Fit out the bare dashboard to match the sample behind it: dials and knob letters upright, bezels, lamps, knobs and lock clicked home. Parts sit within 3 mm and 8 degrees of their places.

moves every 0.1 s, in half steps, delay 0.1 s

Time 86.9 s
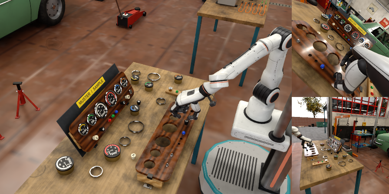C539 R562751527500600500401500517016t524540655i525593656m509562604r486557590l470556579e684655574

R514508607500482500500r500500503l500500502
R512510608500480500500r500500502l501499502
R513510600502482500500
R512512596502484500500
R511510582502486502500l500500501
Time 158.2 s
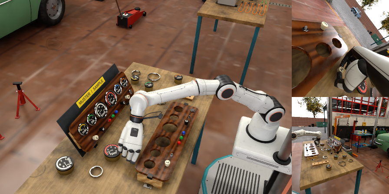C539 R496774472485599502490500401008t524545654i525586656m509562602r486557590l470556582e605699523

Rt501507498i501494497m500500495r500500496l501501496
Rm500500496r500501496
Ri501493498m500500496r500501496l500501497
Rm500500496r500501496l500501497
R505482503m500500496r500501496l500501497
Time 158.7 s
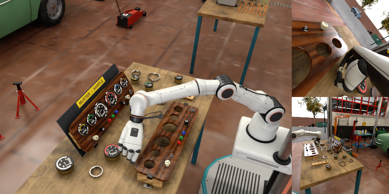C539 R496774472485599502490500401007t525545654i525585657m509562595r486558585l470558577e605699523

R508456506i501493497m500500496r500501496l500501497
R525438521m500501496l500501497
R550432540r499502498
R571436555
R580442561500498500500
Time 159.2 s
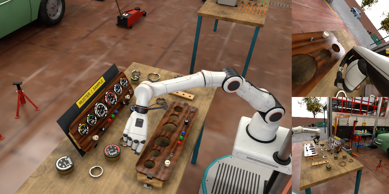C539 R505759480484599501490500401007t525545654i525585657m509563589r486560580l469559573e615684528

R581454563m500501499r500502499
R583464565
R586474568501498496500
R588480570
R588486568501496496500
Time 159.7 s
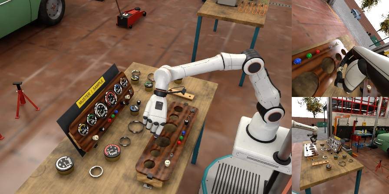C539 R527750498483598501491499400008t525545654i525585657m509564589r486561580l469559572e637666535

R588492570
R588496570
R591496571
R591496571503498495500
R588496570
